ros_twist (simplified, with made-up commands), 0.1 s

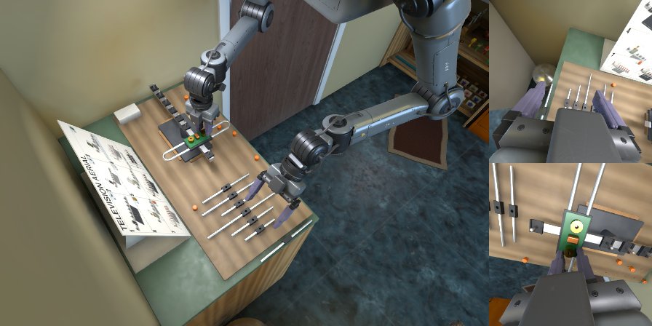R 353 -70 140, 0 0 -100, 48 -88 0, 25. L 372 297 207, 63 11 -76, 17 -98 0, 94. Base. Camera 624 539 967, -32 -43 -84, -84 54 4

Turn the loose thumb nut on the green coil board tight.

right_twist: {linear: {x: 0.006, y: -0.008, z: 0.001}, angular: {x: 0.00, y: -0.01, z: 1.01}}
right_gripper: {position: 0.000}
left_twist: {linear: {x: 0.000, y: 0.000, z: 0.000}, angular: {x: 0.00, y: 0.00, z: 0.00}}
left_gripper: {position: 0.094}
cmd_vel: {linear: {x: 0.000, y: 0.000}, angular: {z: 0.00}}
